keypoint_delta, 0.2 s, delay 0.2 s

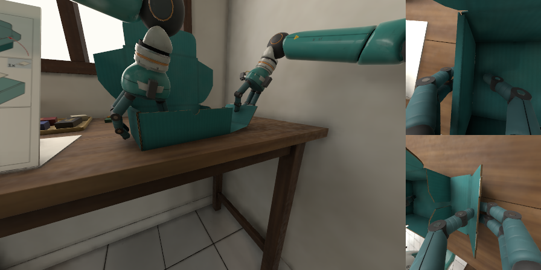R 127 45 494, -51 86 -2, 69 42 59, 0, tips 0 -6 142, 12 12 145, -12 8 145. L -152 78 315, -37 90 23, 81 19 55, 38, tips 0 27 145, 12 -28 147, -12 -28 147. Base. Head -18 16. Camera 103, 0 27 96, 100 0 0

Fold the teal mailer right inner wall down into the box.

R470462481526515519536512525t500507497i500495498m500492497 L500513502516507508481495485t500522503i500500500m500499500 B500500500
